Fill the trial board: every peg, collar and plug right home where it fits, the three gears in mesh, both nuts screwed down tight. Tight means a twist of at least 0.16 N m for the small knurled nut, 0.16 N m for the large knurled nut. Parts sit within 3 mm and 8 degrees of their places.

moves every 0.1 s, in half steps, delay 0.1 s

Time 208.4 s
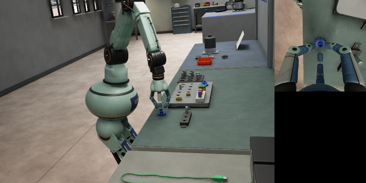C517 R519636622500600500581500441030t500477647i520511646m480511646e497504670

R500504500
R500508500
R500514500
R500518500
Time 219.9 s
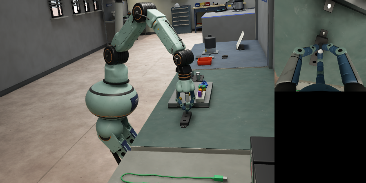C517 R550635607500600500587500451010t500488646i512507646m489507646e510518662

R500480500m510494495
R502466503
R505456516
R507456532
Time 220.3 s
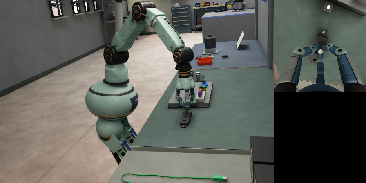C517 R550629608500600500587500451010t500488646i512507647m489507646e509515665

R512466559
R518480582
R521492597
R523496603
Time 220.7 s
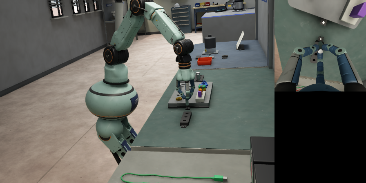C517 R553624622500600499587500451010t500488646i511507647m489507646e508507676

R523498606i488493493m511494494
R523498606i489493494m510495494
R523498606t500509495i488492492m512494493
R523498603t500509496i488493493m511494494
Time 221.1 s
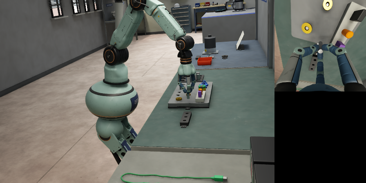C517 R558623645500600499587500451010t500488646i512507647m489507646e508502687

R522498604t500510495i487492492m512493493
R523498606t500511494i485491491m513492492
R523498606t500512494m514492492
R523496603
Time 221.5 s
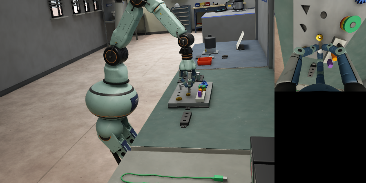C517 R564623671500600499587500451009t500488646i511507646m489506646e508499697

R525496605
R522498604
R523498606
R523498603
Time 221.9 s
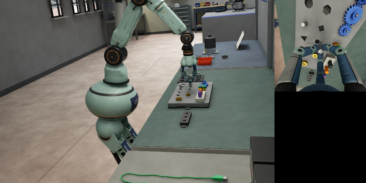C517 R569622692500600499587500451009t500488646i511507646m489507646e509498706

R523498603
R524500600
R521506590
R517512575
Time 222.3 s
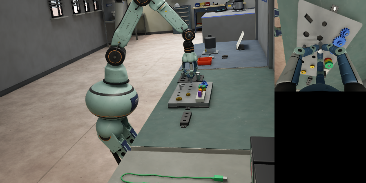C517 R574622714500600499587500451009t500488646i511507646m489507646e512499713

R511516547
R505516524t500510496i487492493m512493493
R502512509t500508496i489493494m510495494
R500506503
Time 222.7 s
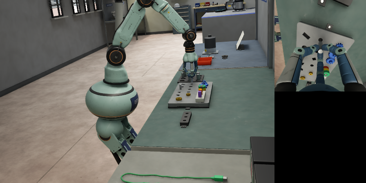C517 R576626723500600500587500451010t500488647i512507647m489507646e515501716

R500502500500498500500
Rt500508496
hold
hold
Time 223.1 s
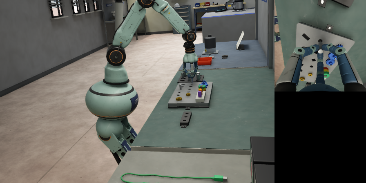C517 R576626723500600500588500452010t500488646i512507647m489507646e516502716

R500502500
R500506503
R500508503
R500508503
R500510503
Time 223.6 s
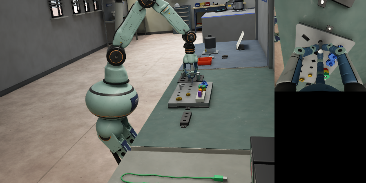C517 R576628724500600500588500452010t500488646i512507647m489507646e516502716

R500510500
R500510500
R500512500
R500512500
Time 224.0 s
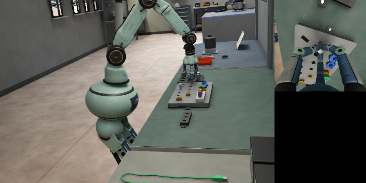C517 R576630724500600500588500452010t500488646i512507647m489507646e518503717

R499510498
R499510498
R500512500
R500512500
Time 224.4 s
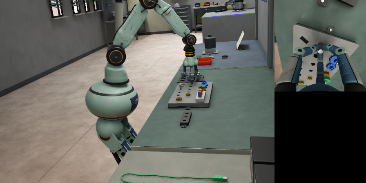C517 R576632724500600500588500452010t500488646i512507647m489507646e519504717

R500510500
R500506500
Rt500509496i487493493m511493494
Rt500510495i486492492m512492493
Rt500511494i484491491m514492492
Rt500509496i487493493m511493494
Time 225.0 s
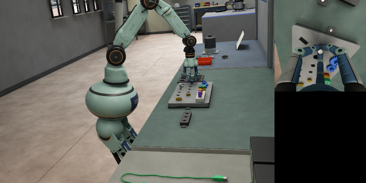C517 R576633724500600500588500452010t500487647i512507647m488507646e520505717

Rt500503499i495497498m504498498
Rt500499500i501500500m499500500
R500502500t500497500i503502500m497502500
Rt500495500i504503500m496502500
Rt500493500i506503500m494504500
Ri504502500m497502500
Rt500497500
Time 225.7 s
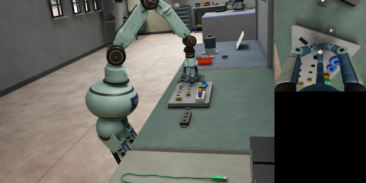C517 R576634724500600500588500452024t500480647i517510647m483510646e520505717

R500498500m500500501
R500496500
R500484500
R501472502t500496500i504502500m496502500
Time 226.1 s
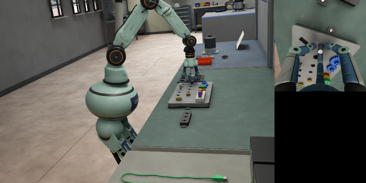C517 R576633724500600500588500452025t500479647i518510647m483510647e519504717

R503460508
R507454515
R518464534m498501500
R527480555
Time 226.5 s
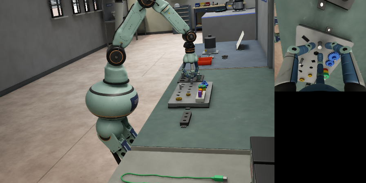C517 R578623728500600500588500452033t500475647i521512647m479512647e515501718

R537494575
R543504586
R544510590
R542512588
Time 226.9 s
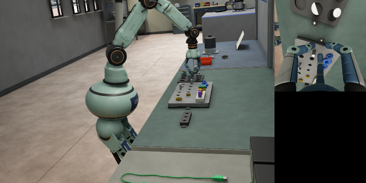C517 R587623745500600500588500452033t500475647i522512647m478512647e522507726

R538514579
R529516564
R518516539
R510514520
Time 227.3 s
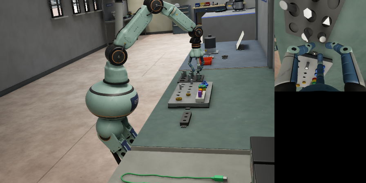C517 R593626759500600500588500452034t500475647i522512647m478512647e528514733

R506510508
R501506502
hold
hold
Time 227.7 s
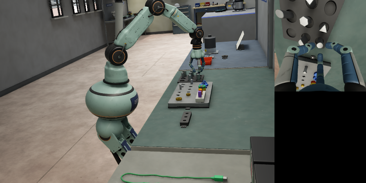C517 R594628760500600500588500452034t500475647i522512647m478512647e528515734

R500500500
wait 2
R500504500
R500510500
R498518501
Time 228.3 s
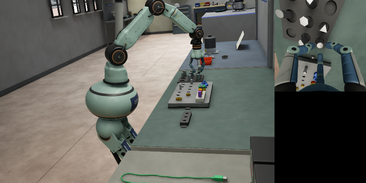C517 R594629760500600500588500452034t500475647i522512647m478512647e529515734

R498524501t500505500i496498500m505497500
R500526500
R499522498t500505500i496498500m505497500
R500514500t500505500i495497500m505497500
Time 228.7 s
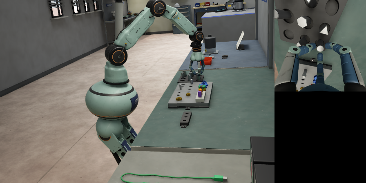C517 R594634760500600500588500452024t500480647i518511647m483510647e531518734

R500506500t500505500m505497500
Rt500505500i495497500m505497500
Rt500501499i498499499m502499499
Rt500505497i492495496m508496496
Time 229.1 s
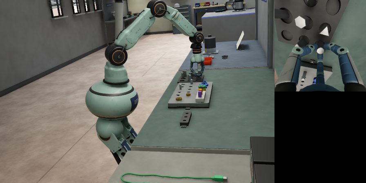C517 R594635760500600500588500452019t500483647i516509647m486508647e531518734

Rt500510495i487492492m513493492
Rt500513494i484491491m516491491
R500498500
R500494500m515492491
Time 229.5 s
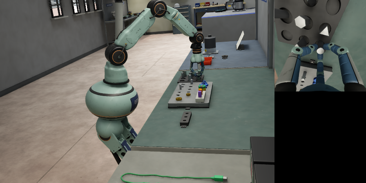C517 R594635760500600500588500452016t500484646i515509646m487508647e531518734

R499482498
R496472495
R488466484
R476464468
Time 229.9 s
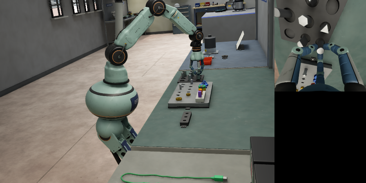C517 R592630759500600500588500452016t500484646i515509646m487508646e528514733

R461468449
R449476433
R442484421
R440488418
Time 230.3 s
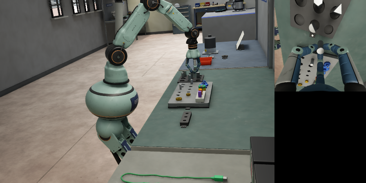C517 R580624743501600501588500452016t500484646i515509646m487508646e519505725

R438490419
R438490419
R440490418
R442492421
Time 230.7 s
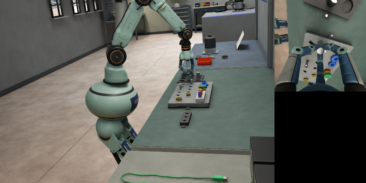C517 R567622725501600501588500452016t500484646i515509646m487508646e508497717

R450500435
R460508448
R475516467
R487520483
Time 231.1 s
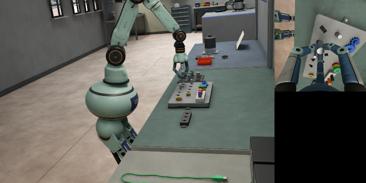C517 R560624715501600500588500452016t500484646i515509646m487508646e504494713

R495514494
R499508498
Rm514491492
hold
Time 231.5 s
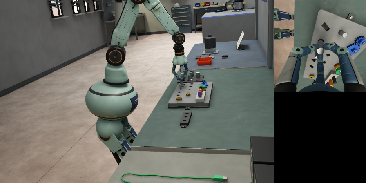C517 R559626714500600500588500452016t500484646i515509646m487508646e505495713

hold
R502502499
R502506499
R500510500
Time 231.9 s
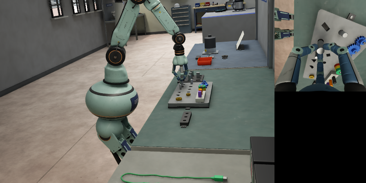C517 R559627714500600500588500452016t500484646i515509646m487507646e505495712

R500512500
R501512502
R500510500
R500510500
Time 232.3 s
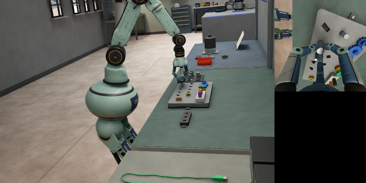C517 R559629714500600500588500452016t500484646i515509646m487507646e507497712

R500510500
R500510500
R500512500
R500512500
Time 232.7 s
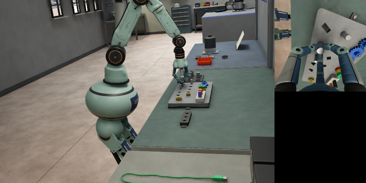C517 R559632714500600500588500452016t500484646i515509646m487507646e509498712

R500510500
R500510500
hold
hold
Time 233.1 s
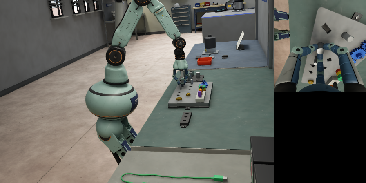C517 R559633714500600500588500452018t500483646i516509647m486508647e511498712

R500502500t500508496i489494494m510494494
Rt500502499i497498499m503498499
Rt500499500i501501500m499501500
Rt500497500i503502500m497502500
Rt500495500i504502500m495503500
R500500500t500493500i506503500m493504500
Rt500495500i503502500m495503500
Rm498501500
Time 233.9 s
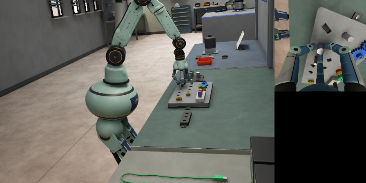C517 R559633714500600500588500452031t500476646i521512647m479512647e511498712

R500498500
R500494500
R500482500
R501468502
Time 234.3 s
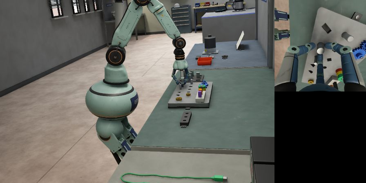C517 R559632714500600500588500452032t500476646i521512647m479512647e509498712

R502458509t500503499i495497498m505497498
R504454522t500501500i499499500m501500500
R507464545t500504499i495497498m505497498
R512480569t500499501i502501501m498501501
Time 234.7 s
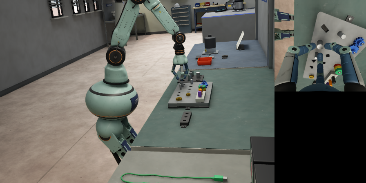C517 R560623718500600500588500452027t500477646i519511646m482511646e503494714

R515496589t500499501
R515504599
R517506605
R516508603
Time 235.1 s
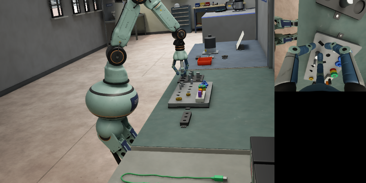C517 R563622738500600499588500452030t500477647i520512646m480511647e507496722

R516508603
R517508605
R517508605
R517508601
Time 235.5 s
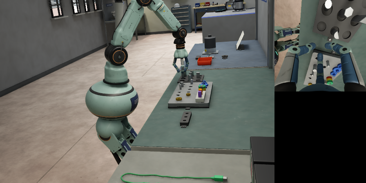C517 R567624764500600500588500452030t500477647i520512647m480511647e513502733

R515510589
R513514573500500500500
R509516548
R504514525
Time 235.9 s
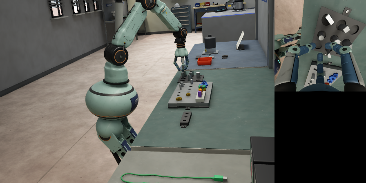C517 R570626779500600499588500452030t500477647i520512647m480511647e517507741

R500510510
R500506503
hold
hold
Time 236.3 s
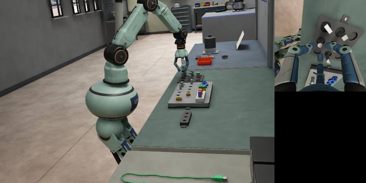C517 R570628781500600500588500452030t500477647i520512647m480511647e518508743

hold
R500504500
R500510500
R498518501
R498524501t500506500i496497500m504498500
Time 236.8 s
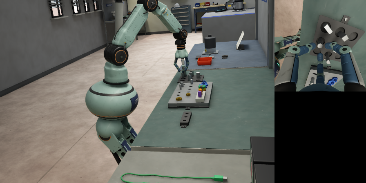C517 R570630781500600500588500452030t500477647i520512647m480511647e519509743

R498526501
R500522500t500506500i496497500m505498500
R500514500t500506500i495498500m505497500
R500506500t500506500i495498500m504497500
